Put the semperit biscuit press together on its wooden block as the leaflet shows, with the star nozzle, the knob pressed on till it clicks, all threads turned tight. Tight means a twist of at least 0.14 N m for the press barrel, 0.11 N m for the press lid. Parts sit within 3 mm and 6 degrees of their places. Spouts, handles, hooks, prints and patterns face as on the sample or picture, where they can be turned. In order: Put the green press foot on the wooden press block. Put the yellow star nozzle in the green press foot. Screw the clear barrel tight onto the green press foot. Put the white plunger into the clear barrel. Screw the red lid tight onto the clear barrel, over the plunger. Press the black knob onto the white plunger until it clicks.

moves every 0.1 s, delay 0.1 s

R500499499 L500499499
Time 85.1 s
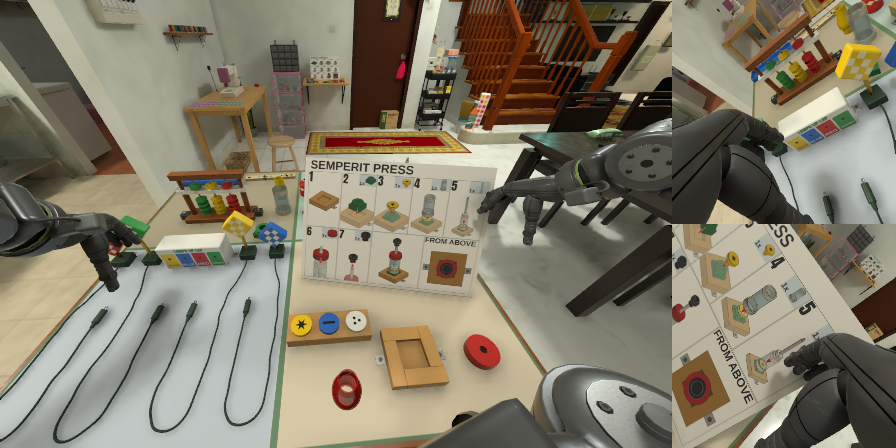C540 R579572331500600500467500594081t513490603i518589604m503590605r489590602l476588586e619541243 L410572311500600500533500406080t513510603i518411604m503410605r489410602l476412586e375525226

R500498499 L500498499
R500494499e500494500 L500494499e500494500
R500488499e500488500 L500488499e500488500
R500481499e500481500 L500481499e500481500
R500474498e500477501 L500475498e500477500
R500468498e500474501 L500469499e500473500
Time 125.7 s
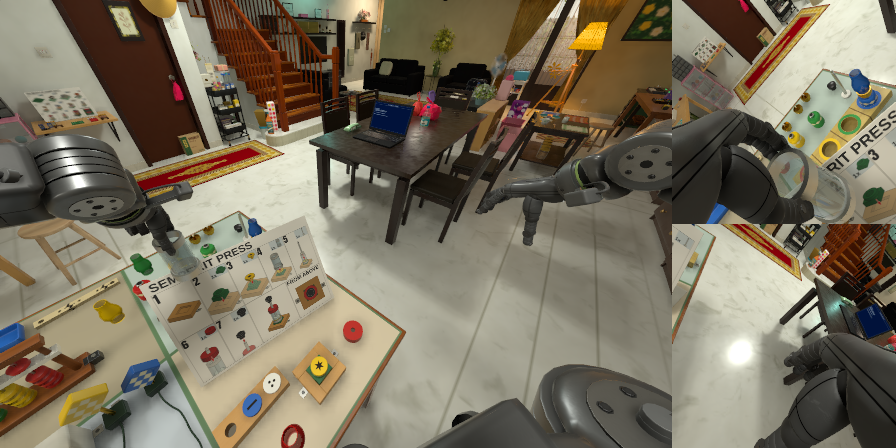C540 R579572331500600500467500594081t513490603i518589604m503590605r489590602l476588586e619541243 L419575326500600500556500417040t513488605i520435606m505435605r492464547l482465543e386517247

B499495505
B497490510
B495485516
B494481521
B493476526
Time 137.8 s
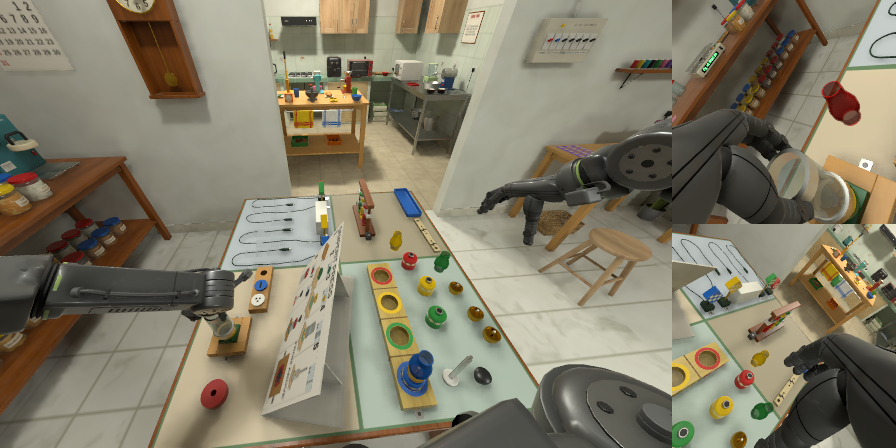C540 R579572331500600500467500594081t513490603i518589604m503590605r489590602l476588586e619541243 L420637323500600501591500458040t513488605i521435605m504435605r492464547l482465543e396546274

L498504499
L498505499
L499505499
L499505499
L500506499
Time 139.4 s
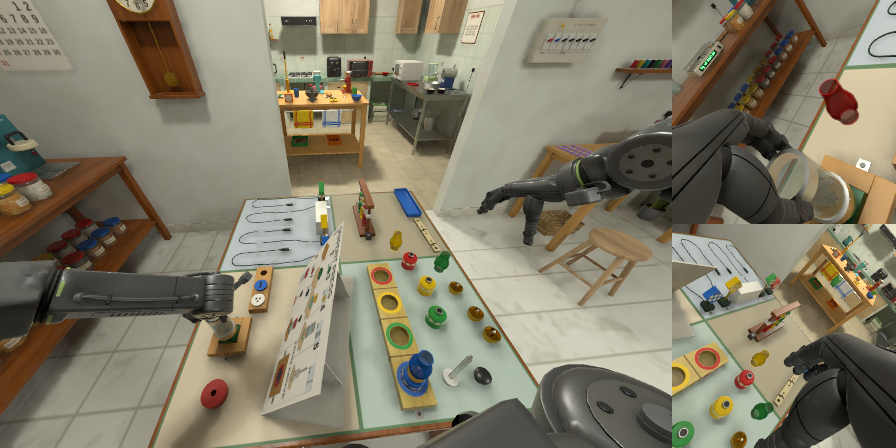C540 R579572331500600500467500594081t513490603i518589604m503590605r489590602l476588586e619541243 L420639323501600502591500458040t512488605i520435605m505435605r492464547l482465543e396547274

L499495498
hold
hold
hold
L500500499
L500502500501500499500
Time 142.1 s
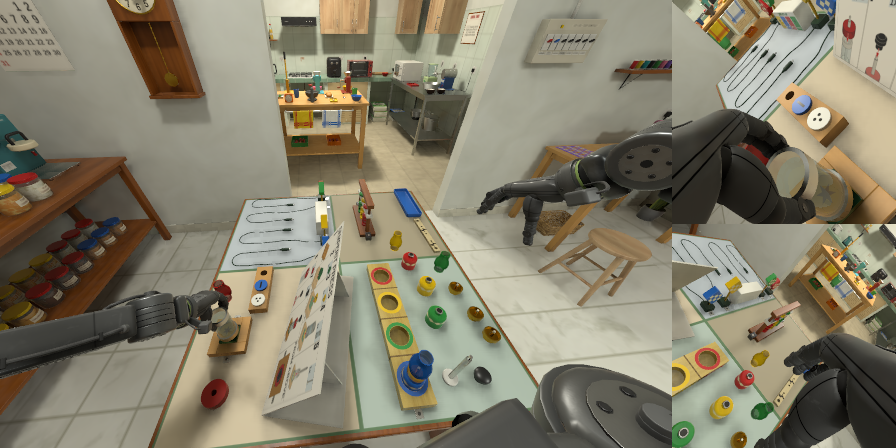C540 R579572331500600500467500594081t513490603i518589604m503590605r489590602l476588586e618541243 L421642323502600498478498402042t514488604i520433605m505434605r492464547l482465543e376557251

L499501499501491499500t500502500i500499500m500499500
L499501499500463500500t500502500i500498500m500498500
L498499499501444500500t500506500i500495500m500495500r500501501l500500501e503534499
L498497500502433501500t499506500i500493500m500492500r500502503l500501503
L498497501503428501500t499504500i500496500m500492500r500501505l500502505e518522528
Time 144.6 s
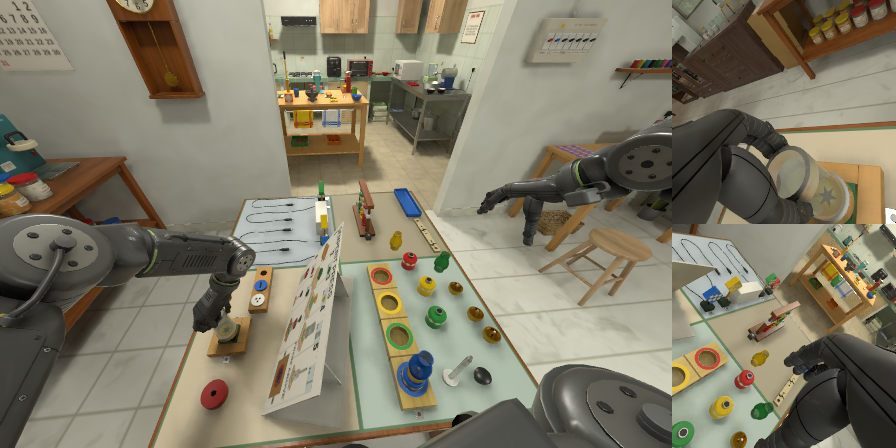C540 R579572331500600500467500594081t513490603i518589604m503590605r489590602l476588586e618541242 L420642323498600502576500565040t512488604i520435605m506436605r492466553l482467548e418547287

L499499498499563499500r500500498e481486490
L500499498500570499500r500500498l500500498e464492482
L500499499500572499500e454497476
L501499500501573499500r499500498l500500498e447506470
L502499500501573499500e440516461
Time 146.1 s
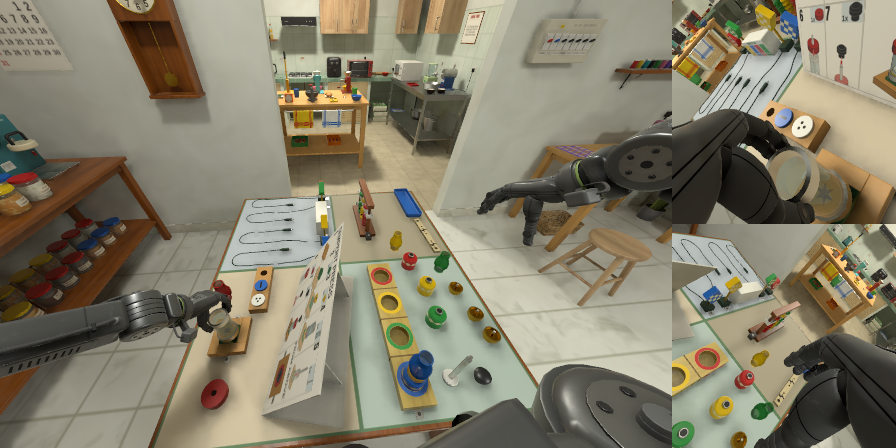C540 R579572331500600500467500594081t513490603i518589604m503590605r489590602l476588586e619541243 L421642323502600498466499406044t513491604i521433605m505434605r492466549l482466544e376557251

L498499500500454499500t500502500i500497500m500497500e499534493
L498498500501440500500t500508500i500493500m500491500r500500502l500500501
L498498501502433501500t500506500i499495500m501491500r500500503l501501503e513526519
L498498501502430501500t500503500r500501503e520517532
L499499500501429501500t500499500m501500500r500500502e528501546
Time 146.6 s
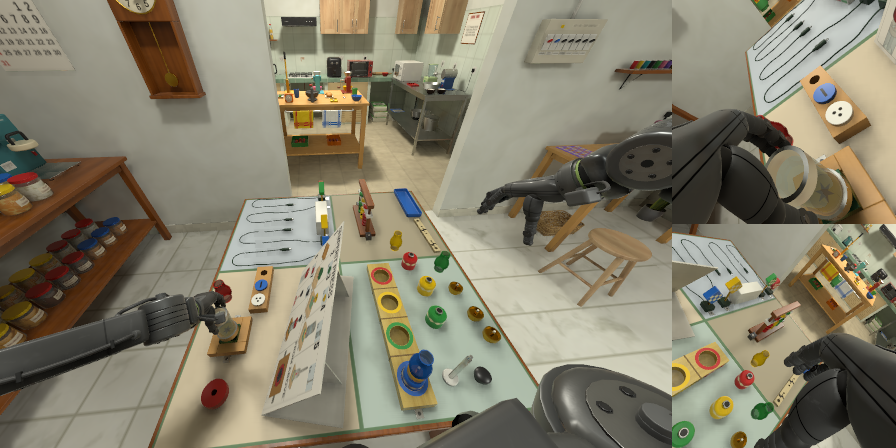C540 R579572331500600500467500594081t513490603i518589604m503590605r489590602l476588586e619541243 L420642324503600499540498408058t512497604i520427605m505424605r492467551l482467547e378568253

L501500499500430501500m500502500r500500502l500500501e540475561
L500499499500430502500r500500502l500500501e553452570
Re500499500 L498497499500430503500l500500501e563445567
L495495499500429504500r500500502l500500501e566453557
L495495499500428503500l500500501e563467545
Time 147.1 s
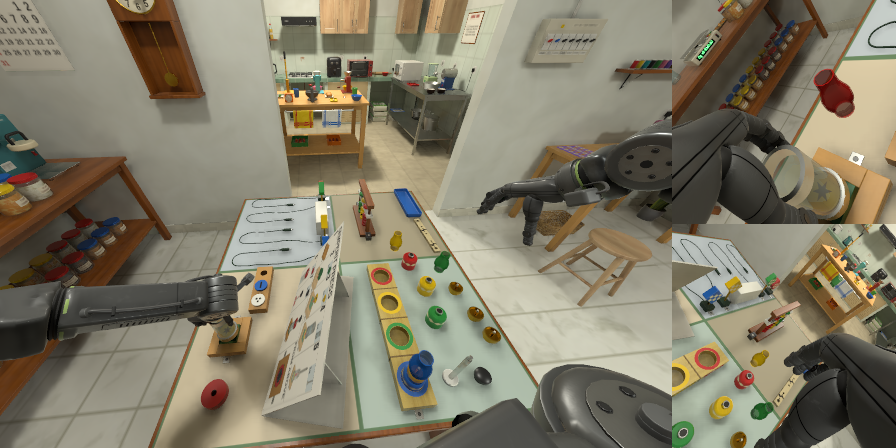C540 R579572331500600500467500594081t513490603i518589604m503590605r489590602l476588586e618541242 L421643323503600502598498480056t512495604i520427605m505426605r492467554l482467548e397555276

L497495499500428503500l500500501e556478533
L498496499500434502500t500495500i500505500m500505500l500500502e547489525
L500497500500444501500e538495518
L501498500500459500500t500495500i500505500m500505500e527498512
L501498500500476500500t500496500i500505500m500505500
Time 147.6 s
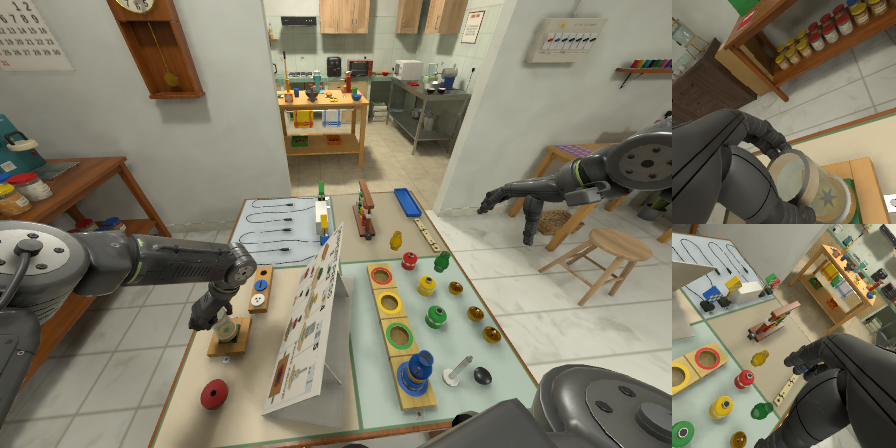C540 R579572331500600500467500594081t513490603i518589604m503590605r489590602l476588586e618541242 L420642323499600502580500561048t512491604i520431605m505431605r492467555l482467550e415549286

Lt500496500i500505500m500505500
Lt501500500i500505500m500505500
Lt501495500i500502500m500502500
Lt502483498i499506499m500506498r500499499l500500498
L499499499501502500500t503471494i499511498m500511497r500500497l501500498
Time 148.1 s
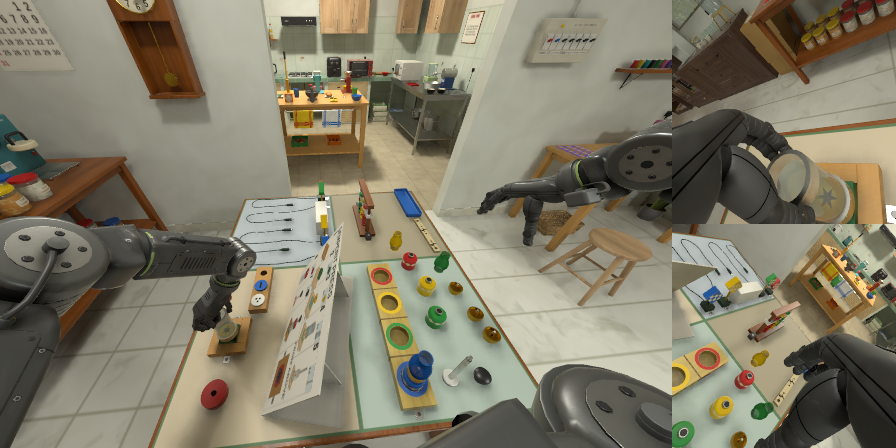C540 R579572331500600500467500594081t513490603i518589604m503590605r489590602l476588586e618541242 L420642323498600502573500568043t512490605i520435606m505434605r492467555l482467550e417549287

L499500499501512500500t503469492i499514497m500514496
L499500498501525500500t503469491i499517496m500516495l501500498
L499500498500542500500r500500498
L499500498500555500500r500500498l500500498e480492490
L500500499500564500500r500500498l500500498e467495483
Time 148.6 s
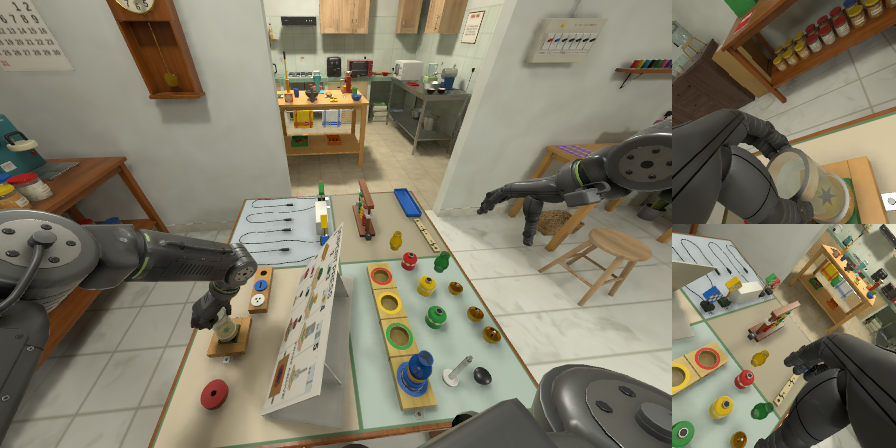C540 R579572331500600500467500594081t513490603i518589604m503590605r489590602l476588586e618541242 L419642323499600502594500535040t513488604i521435605m506435605r492467551l483467547e415545285

L500500500500568500500
L501500500501569500500r500500498l500500498e456502474
L501500499500570500500e445511464
L502500499501570499500e438524454
L501500499501570499500i497516497r499499499l500499499e437530445
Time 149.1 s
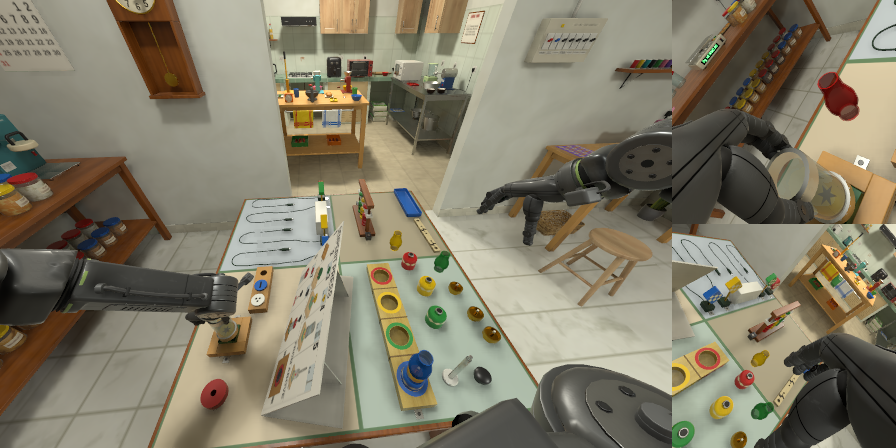C540 R579572331500600500467500594081t513490603i518589604m503590605r489590602l476588586e618541243 L420642323502600501577499436040t513488604i521436605m506435605r492467549l482467544e396547274

Re500500501 L500500498501569499500e441533439
L499500498501569500500e451531440
L498500498502569500500e464525446
L498500498501569500500t502476495i499512498m500511497r500499499e474517457
L498500498501561499500t500492499i500504499m500504499r500499500e486505476
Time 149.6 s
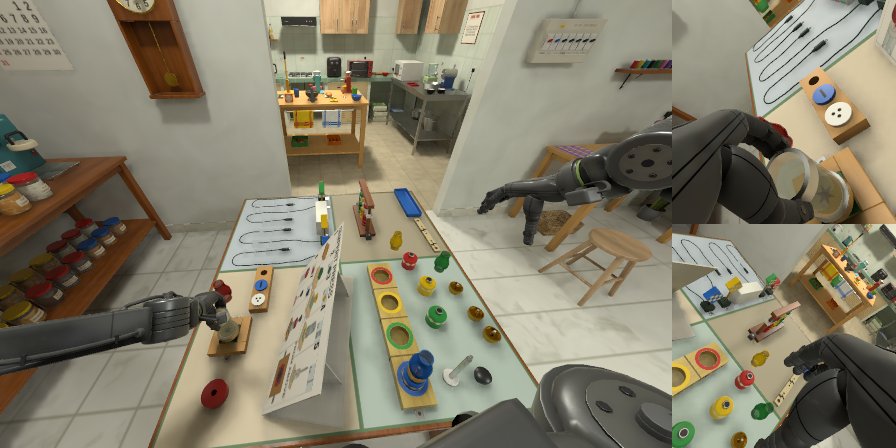C540 R579572331500600500467500594081t513490603i518589604m503590605r489590602l476588586e619541243 L421642323502600498502498400040t513488604i520435605m505435605r491466548l482466544e378557253

L499500499502547499500t500501500i500499500m500500501r500501500e494499490
L499499499502519499500t500502500m500499500r500501500
L499499500501491499500t500502500i499499500m500499500
L499500499500464499500t500502500i500498500m500498500
L498499499500446500500t500505500i500495500m500495500r500500501l500500501
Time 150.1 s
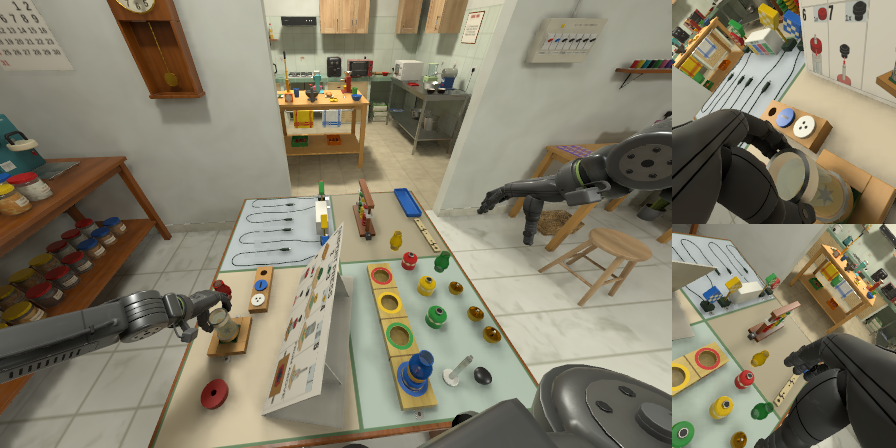C540 R579572331500600500467500594081t513490603i518589604m503590605r489590602l476588586e619541243 L421642323502600498479498402046t513491604i520432605m505432605r492466548l482466544e375562248

L497499500502436500500t500506500i500492500m500492500r500500503l500500502e509531510
L497498501502431501500t500504500i500494500m500493500r500501503l500501502e517522526
L499498501502430501500t500501500i500498500m500497500r500500505l501502503e524512539
L501499500501430500500m500501500l501502503e534485556
L502499499501430501500t500499500e547456569
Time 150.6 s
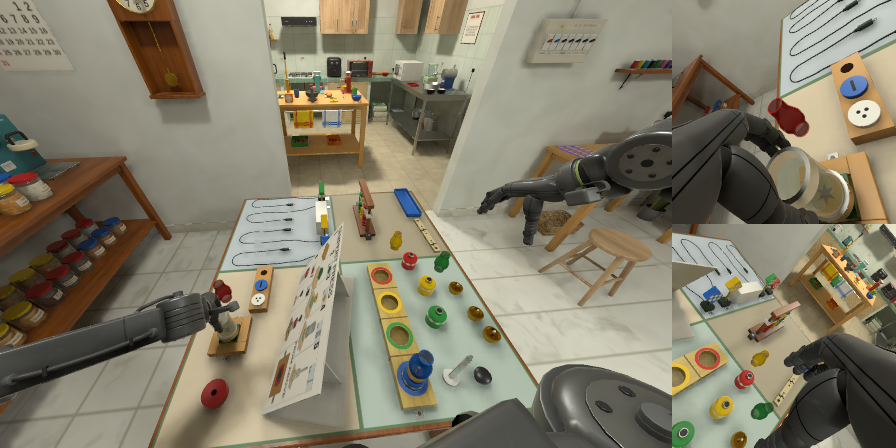C540 R579572331500600500467500594081t513490603i518589604m503590605r489590602l476588586e619541243 L421643323504600501564498424058t513496604i520426605m505425605r492467553l482468547e382569258

Re500500501 L499498499500430502500r500500502e560442572
L495496499500429503500l500500501e565446563
L494495499500429503500e564458550
L495495499500428503500r500499501l500499501e560472539
L498496499500430502500t500497500i500503500m500503500l500499501e552484529
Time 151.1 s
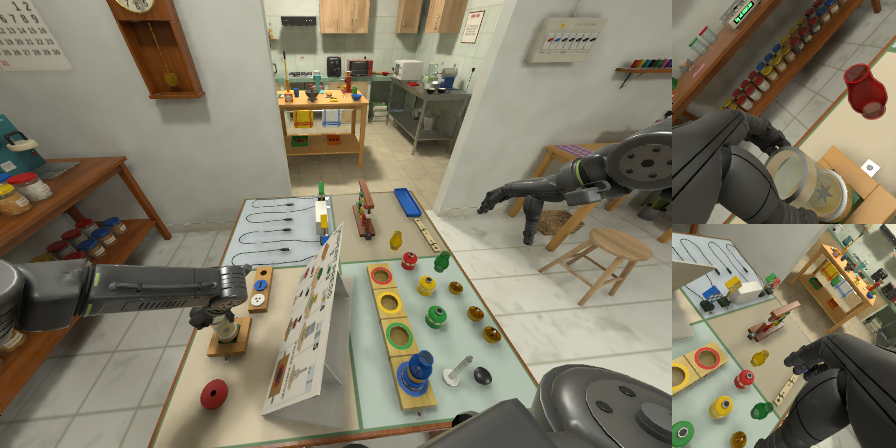C540 R579572331500600500467500594081t513490603i518589604m503590605r489590602l476588586e618541242 L420643323501600503600499509056t513495604i520426605m505426605r492467555l482468549e404551281

L500496500500439501500t500495500i500505500m500505500e542492521
L501497500500450500500t500495500i500505500m500505500e533498516
L501497500500468500500t500495500i500505500m500505500
L500498500500483500500t500495500i500505500m500505500
Lt500495500i500505500m500505500
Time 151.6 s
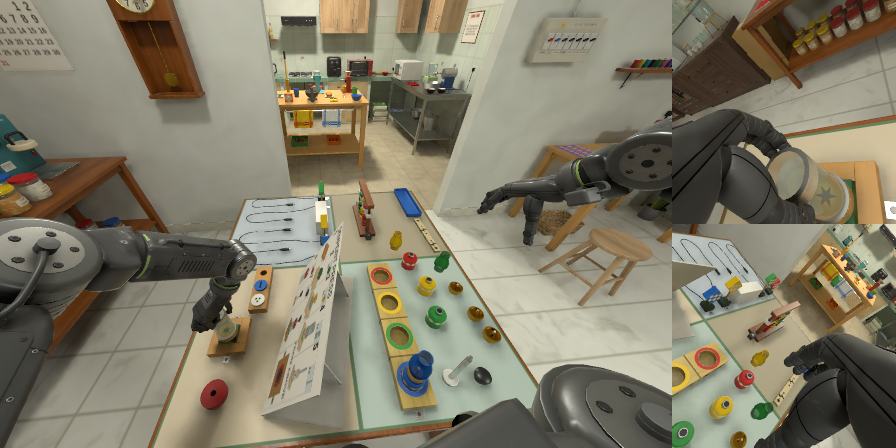C540 R579572331500600500467500594081t513490603i518589604m503590605r489590602l476588586e618541242 L420642323498600502575500567044t512490604i520433605m505433605r492466556l482467550e416549286

Lt501500500i499500500m500501500
Lt501489499i499505500m500505499r500500499l500500499
Lt503477495i499510498m500510497r500500497l500500498
L500500499500506500500t503469492i499515497m499514496l501500498
L500500499500518500500l501499498
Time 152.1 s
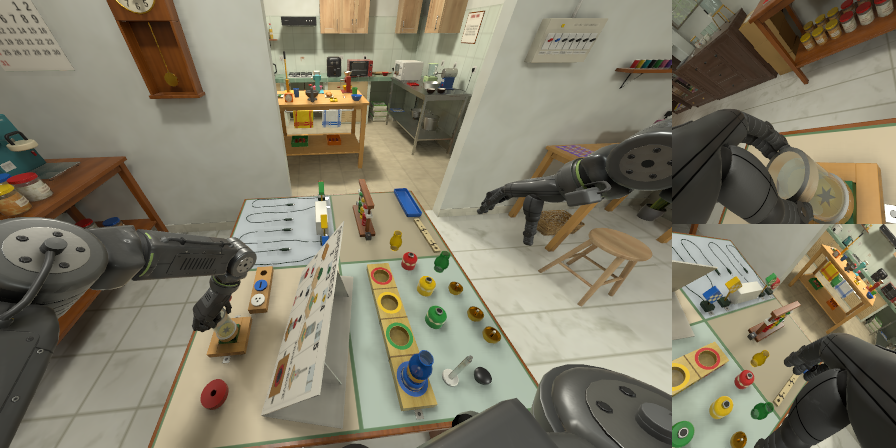C540 R579572331500600500467500594081t513490603i518589604m503590605r489590602l476588586e618541242 L420642323498600502574500567041t512488604i520434605m505434605r492466553l482467548e417549286

L499500498500534500500t503470492i498517497m500516495r500500498l501499498
L499500498500549500500m500516495r500500498e488487493
L499500498500560500500r500500498l500500498e475491487
L500500499500566500500e466494482
L500500500500569499500r500500498l500500498e460496477
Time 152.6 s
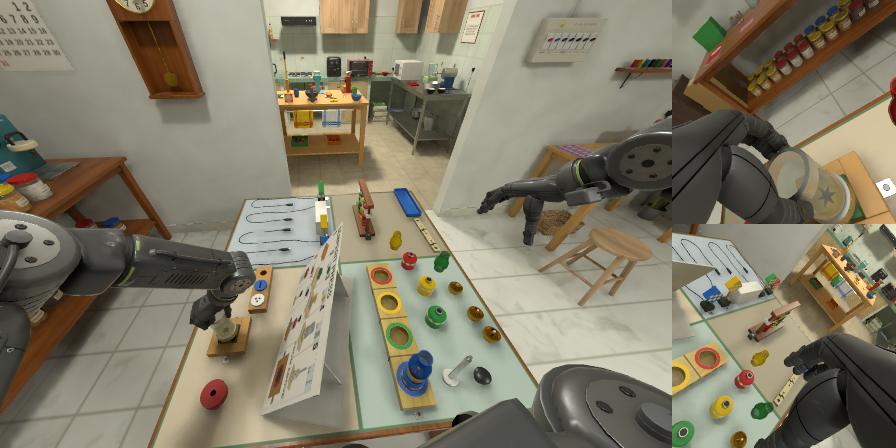C540 R579572331500600500467500594081t513490603i518589604m503590605r489590602l476588586e618541242 L419642323500600502600500509040t513488604i520435605m505435605r492466551l482467546e410545283

L501500499500570499500e450508469
L502500499500570499500e440518458
L502500499501569499500t502469491r500499498l500499499e436528448
L501500499501569499500e439532441
L500500498502569500500e447533439
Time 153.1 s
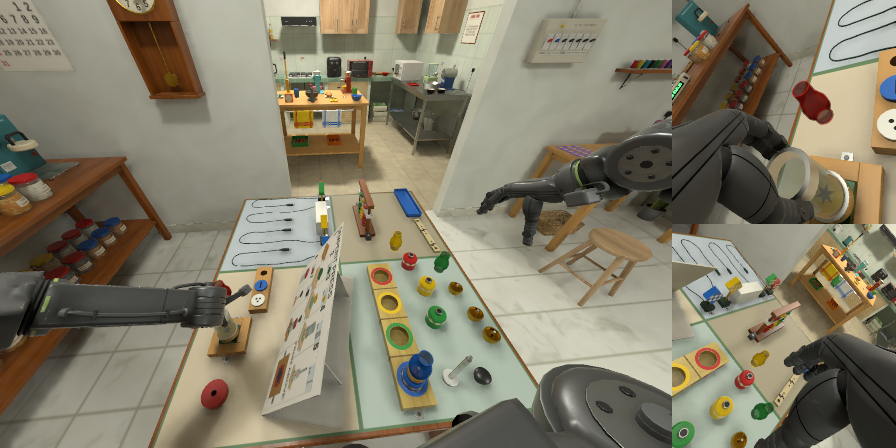C540 R579572331500600500467500594081t513490603i518589604m503590605r489590602l476588586e619541243 L421642324503600500556498417040t513488604i520435605m505436605r492465548l482466544e388551268

Re500501501 L499500498502570500500e457529441
L498501498501570500500t501469491m500514496r499499499l500499499e470518453
L498501498501565500500t500484497i499508499m500507498r500499499e483504472
Re500499501 L498500498501555499500t500501500i500501500m500501500r500501500l500500501e493494488
L498500499502534498500i500499500m500499500r500501501l500501501
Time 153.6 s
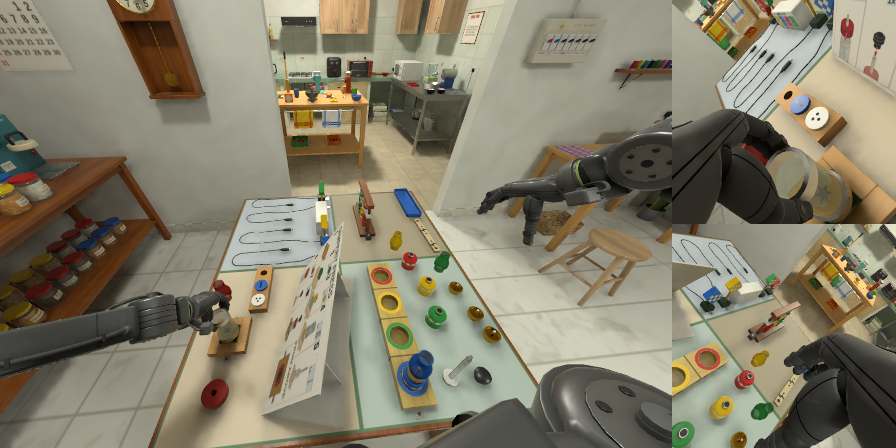C540 R579572331500600500467500594081t513490603i518589604m503590605r489590602l476588586e619541243 L421643323501600498471498404043t512489604i520433605m504434605r492465548l482465543e377557252

L499499500502506498500t501502500i500499500
L499499500501479499500t500501500i500498500m500498500
L499499499500457500500t500502500i500498500m500498500
L497499500500443500500t500508500i500493500m500492500r500500502l501501502
L497498500501436501500t500505500i500495500m501491500r500500503l501502503e511529514
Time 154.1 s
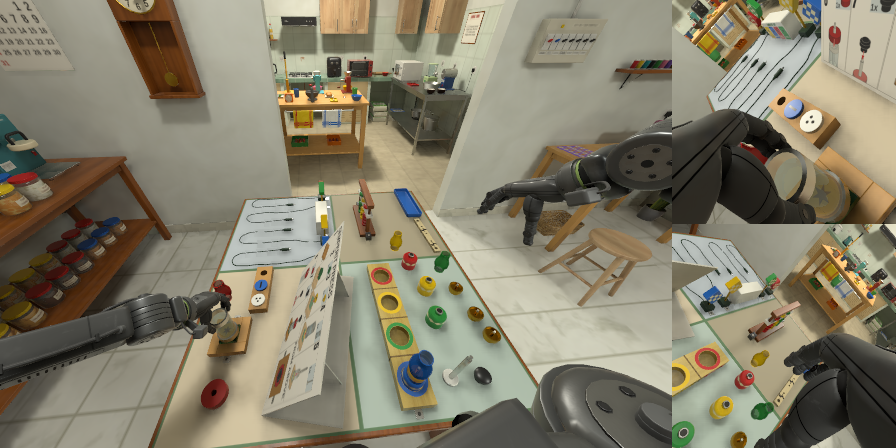C540 R579572331500600500467500594081t513490603i518589604m503590605r489590602l476588586e619541243 L421643323503600498500498400050t513493605i520430605m505430605r492466549l482466544e375565249

L498498501502433501500t500503500m501493500l500501504e518519528
L499499500502433501500m501499500l500500503e525503542
L501499499501433501500t500499500m500502500r500500502l500500502e535482556
L500499499500433501500e547459566
Re500499500 L498498499500433502500l500500501e558447567
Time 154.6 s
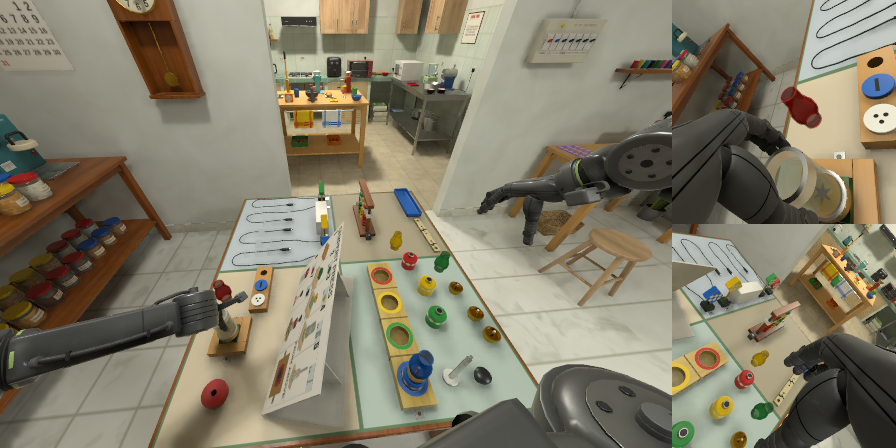C540 R579572331500600500467500594081t513490603i518589604m503590605r489590602l476588586e619541243 L421643323504600501579497439057t513496605i520427605m505425605r492466552l482467548e386565265

L496497499500432503500r500500502l500500502e562451559
L495496499500432503500e560463547
L497495498500432502500r500500502e556475537
L498496499500437502500t500495500i500505500m500505500e549484528
L500496499500446501500e538492520
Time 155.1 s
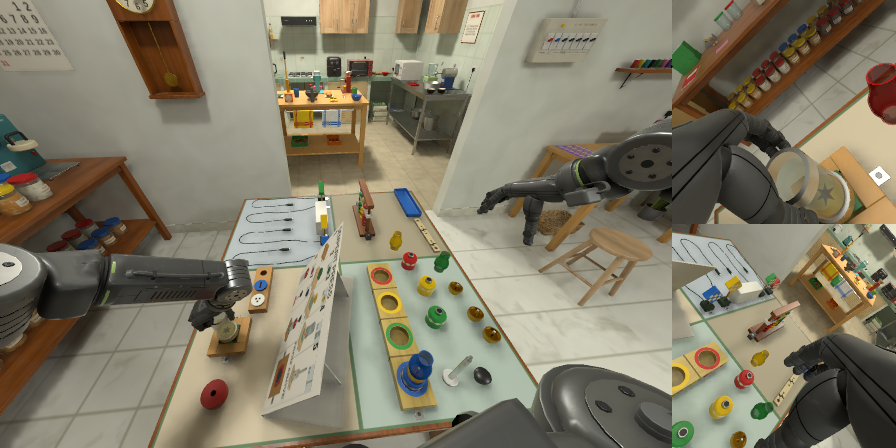C540 R579572331500600500467500594081t513490603i518589604m503590605r489590602l476588586e618541242 L420643323500600503597499526054t513494605i520428605m505427605r492466555l482467550e408550282

L500497500500461501500i500505500m500505500e527496513
L500498500500477500500t500496500i500505500m500505500
Lt500496500i500505500m500505500
Lt500501500i500505500m500505500
Lt501500500i500501500m501500500
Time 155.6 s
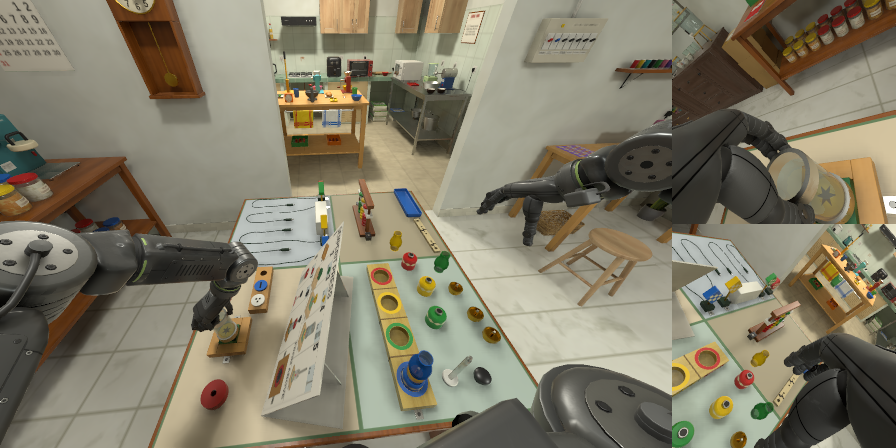C540 R579572331500600500467500594081t513490603i518589604m503590605r489590602l476588586e618541242 L420643323499600502582500558044t512491605i520434605m505434605r492466555l482467550e414550285

Lt501488499i499504499m500504499r500500499l501500499
L500499499500502500500t502474496i499509499m500508498r500500498l501500498
L500500499500511500500t503468492i499514497m499514496
L499500499500524500500i499515497r500500498l501500498
L499500499500540500500t503470492i498518496m499517495r500500498l501500498
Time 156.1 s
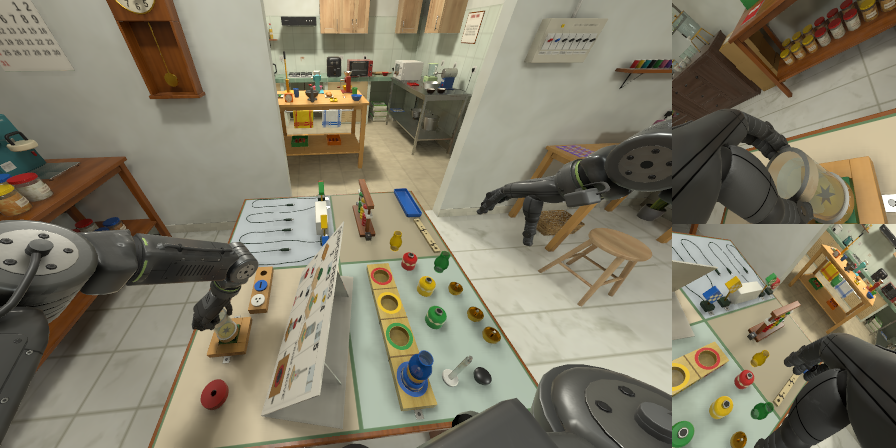C540 R579572331500600500467500594081t513490603i518589604m503590605r489590602l476588586e618541242 L420643323499600502587500549040t512488604i520434605m505435605r492466553l483467548e414549285

L499500499500553500500r500500498e481489489
L500500499500561500500m500516495r500500498l500500498
L500500499500564500500e468494481
L500500499500565499500i499516497r500500498l500500498e457504473
L501500499500566499500e443517461
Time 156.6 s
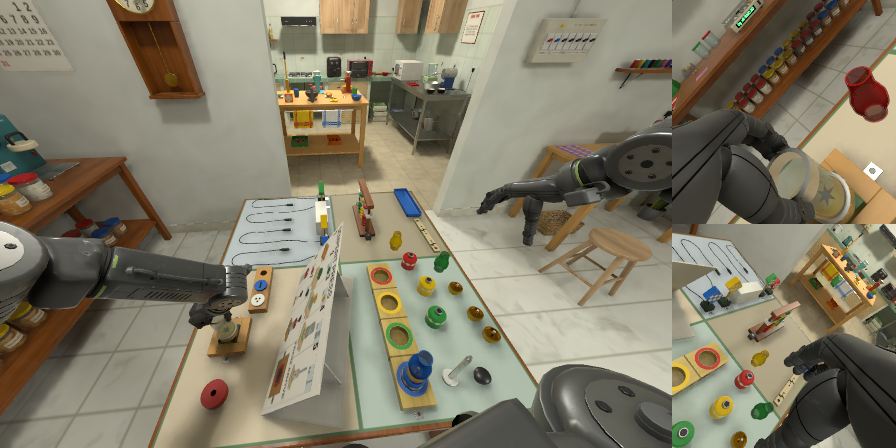C540 R579572331500600500467500594081t513490603i518589604m503590605r489590602l476588586e618541243 L420643323501600502596500472040t513489605i519435605m505436605r492466550l483467546e404545280

L501500499501566499500t501469492m500514496r500500498l500500498e437527451
Re501502501 L501500499501566499500e439533443
L500500499501566500500e445534440
L499500498501566500500r499499499l500499499e456532441
L499500498501566500500e466523448
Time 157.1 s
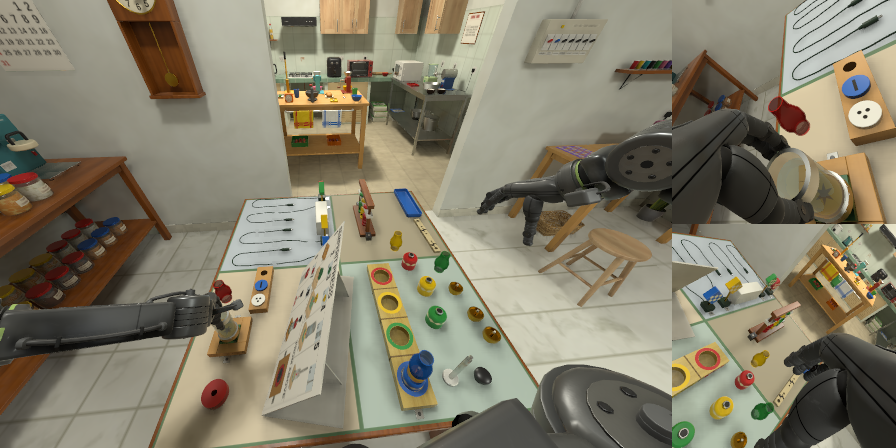C540 R579572331500600500467500594081t513490603i518589604m503590605r489590602l476588586e619542243 L421643324502600499535498406040t512489605i520435605m505436605r492466548l482467544e382556260

L498501498501565499500t501476495i499512498m500511497r500499499e479512464
L498501498501557499500t500492499i500504499m500504499r501500500e489498481
L499500499502544498500t500501500i500499500m500500501r501501501l500501500e496493494
L499500499502517498500t500502500i500499500m500499500
L499500500501489499500t500502500i500499500m500499500
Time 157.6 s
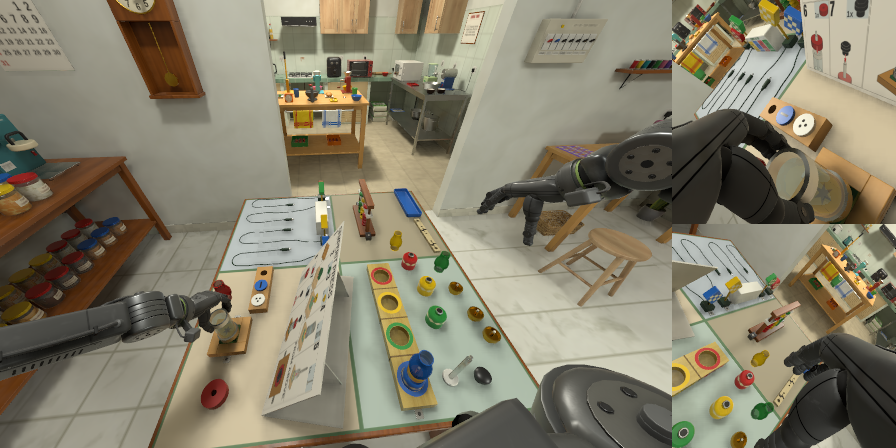C540 R579572331500600500467500594081t513490603i518589604m503590605r489590602l476588586e619542243 L421643323502600499466499406044t512491605i520433605m505434605r492466548l482467543e376558251

L499500499500462500500t500502500i500498500m500498500
L498499500500443500500t500505500i500495500m500495500r500500501l501500501
L497498500501432500500t500506500i500493500m500492500r499500503l500499503e511531513
L497497501502427500500t500503500i500495500r499501503l500500503e519523528
L499498500502426501500i500498500m500497500r500501503e527507544
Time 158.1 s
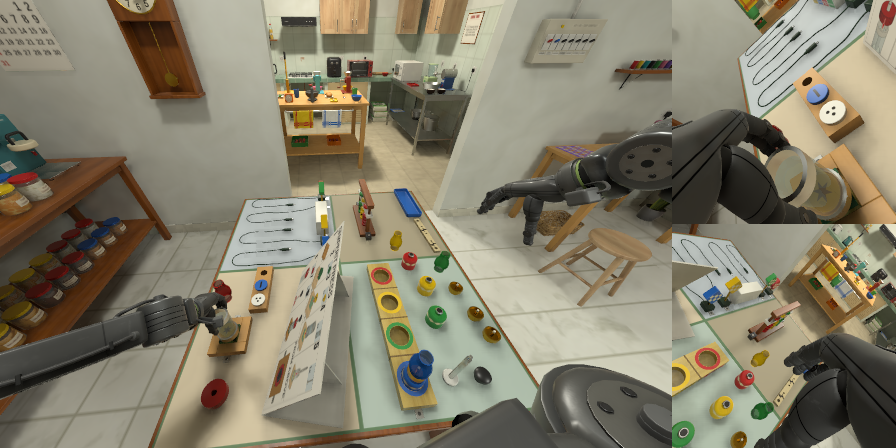C540 R579572331500600500467500594081t513490603i518589604m503590605r489590602l476588586e619542243 L421643323504600499544498410057t512496605i520426605m505425605r492467551l482467546e378570252

L502500500501426501500m501500500r500499503l500500501e540474564
L501499499500426502500t501499500r500499503l500500501e555448576
L497497499500426503500r500499503l500500501e565440572
L494495499500425504500t500499500m500501500l500500501e568449560
L494494499500426504500t500498500i500503500m500503500r500500501l501500503e564465546
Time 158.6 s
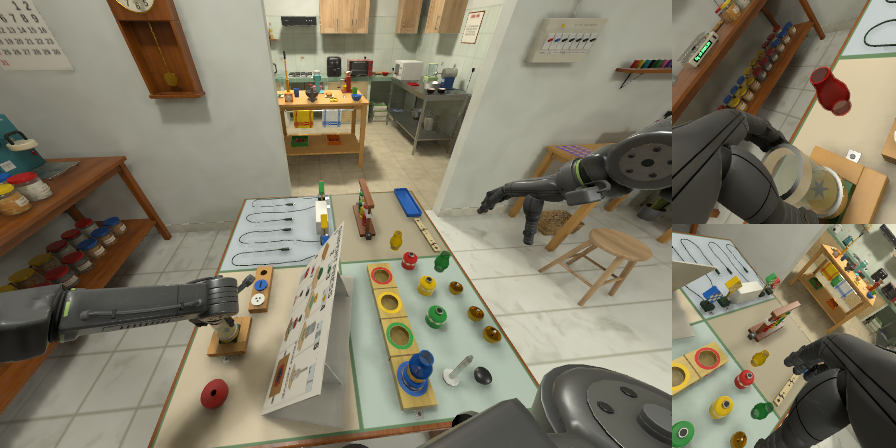C540 R579572331500600500467500594081t513490603i518589604m503590605r489590602l476588586e618542243 L421644323503600502598498479056t513495605i520426605m506426605r492466555l482467547e397555276

L497495499500435503500t500496500i500505500m500505500e554478533
L499496500500447502500t500496500i500505500m500505500e540488521
L500497500500466501500t500496500i500505500m500505500e525494512
L500498500500482500500t500496500i500505500m500505500
Lt500496500i500505500m500505500
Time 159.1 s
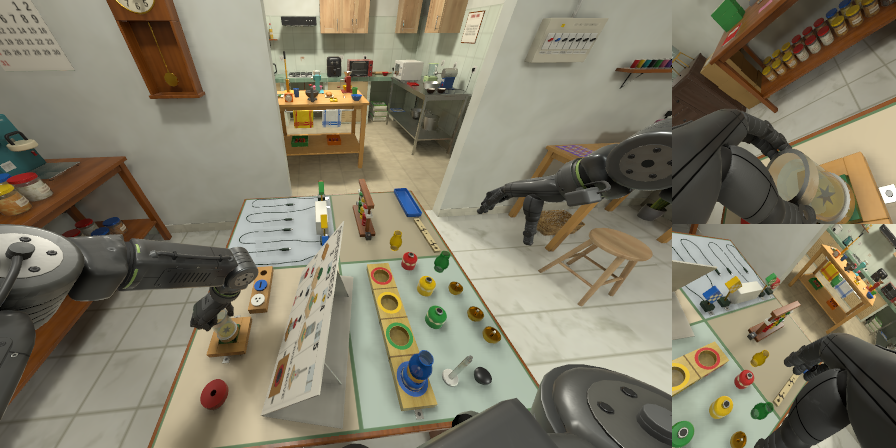C540 R579572331500600500467500594081t513490603i518589604m503590605r489590602l476588586e618542242 L420643323499600502590500545045t512491605i520433605m506433605r492466555l482467550e412550285

L499499499t500501500i500502500m500505500
Lt501495500i500502500m500502500
Lt502482498i499507499m499507498r500500498l500500498
L500500499t503470494i499512498m499511497
L500501499t503469492i499514497m499513495r500500497
L499502498500503500500t503469491i498517496m500516495l500500498
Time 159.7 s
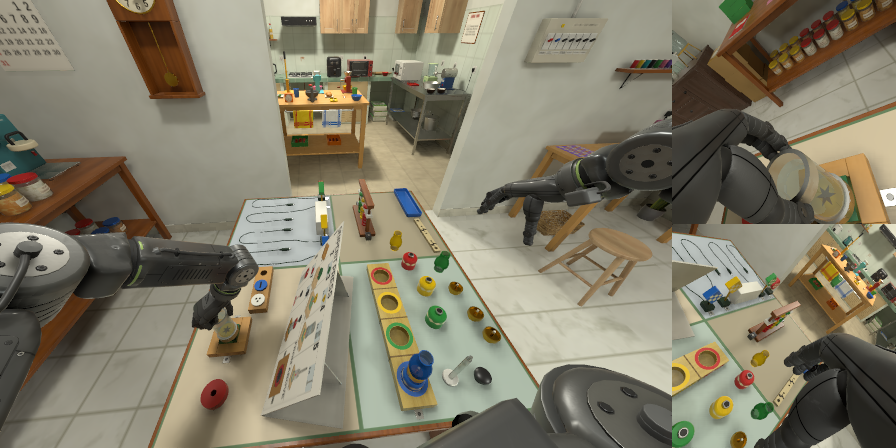C540 R579572331500600500467500594081t513490603i518589604m503590605r489590602l476588586e618542243 L420643323499600502589500546041t512489605i520435605m505435605r492466554l482467548e413550285

L499503498501509500500r500500498
L498503499501515500500r500500498l501500498
L498503499500519500500t503469492r500500498l501499498
L499502499500521500500
L499502499500522500500i499516497r500500498l500500498
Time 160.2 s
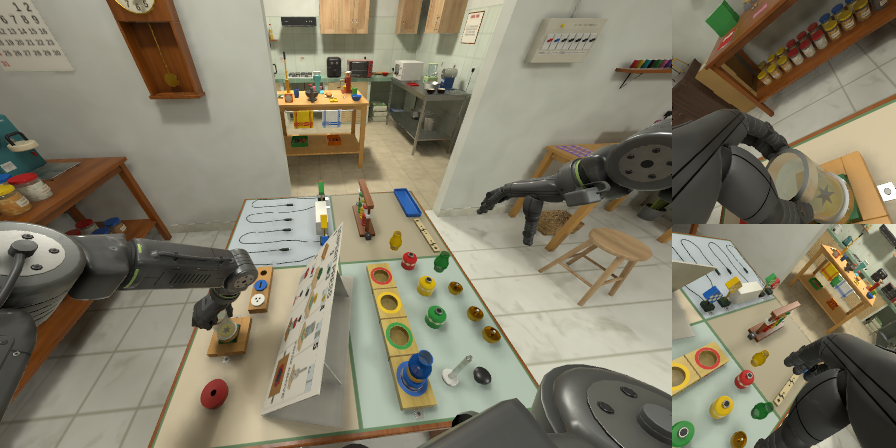C540 R579572331500600500467500594081t513490603i518589604m503590605r489590602l476588586e618542243 L420643323499600503596500529040t512489604i519436605m505436605r492466550l483466545e411548285

L499502500500522500500
L499502499500522500500r500500498l500500498
L500502499500522500500
L500502499500522499500
L500502499500521499500r499499499l500499500
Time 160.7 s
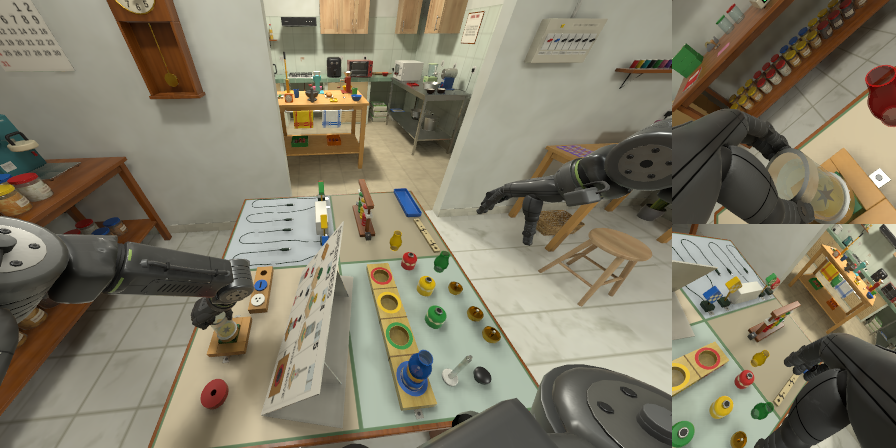C540 R579572331500600500467500594081t513490603i518589604m503590605r489590602l476588586e618542243 L420643324500600503600500502040t512489604i520436605m505436605r492466548l482466543e410545283

L500502499500521499500
L500501499500522500500
L500502499500522500500
L500502499500522500500
L500502499500522500500
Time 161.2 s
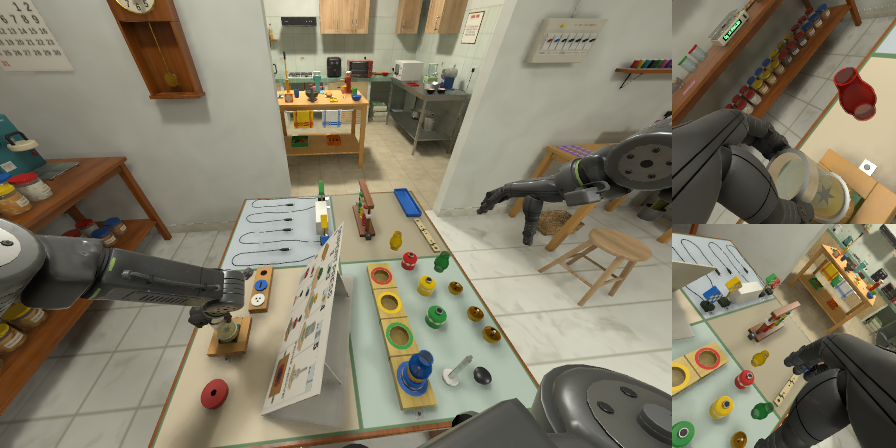C540 R579572331500600500467500594081t513490603i518589604m503590605r489590602l476588586e618542243 L420643324501600503596500473040t513489604i520436605m505436605r491465548l482465543e407543281

L500501499500522500500
L500501499500522500500
L500502498500521500500
L500502498500521499500
L500502498500521499500
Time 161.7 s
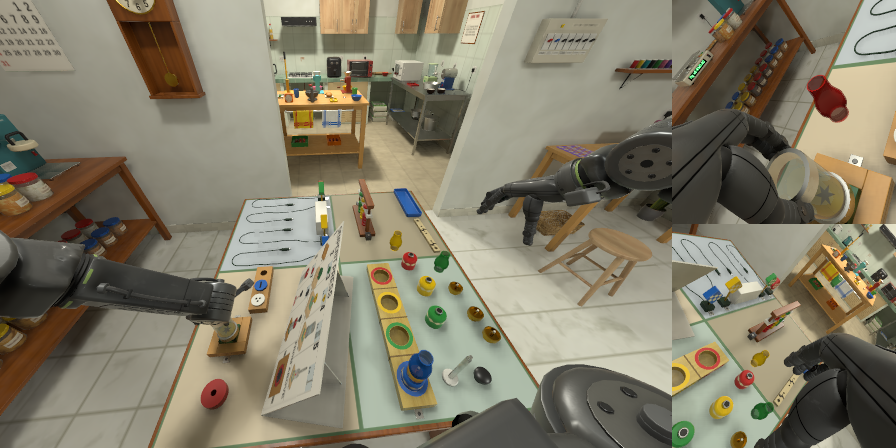C540 R579572331500600500467500594081t513490603i518589604m503590605r489590602l476588586e618542243 L420643324501600503584500446040t513489604i520436605m505436605r491465548l482465543e404541279

L500502498500522500500
L500502498500522500500
L500502498500522500500
L500502498500522500500
L500502498500522500500
